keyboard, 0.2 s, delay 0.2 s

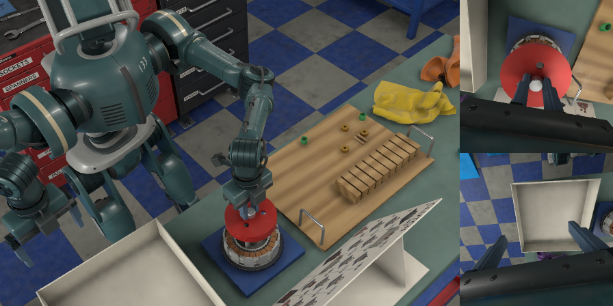R -403 845 539, 0 100 0, 68 0 73, 110. L -11 993 700, 1 100 0, 78 0 63, 23. Base. Camera 2032, -4 74 67, 100 6 0

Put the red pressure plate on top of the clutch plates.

L> f10 x23
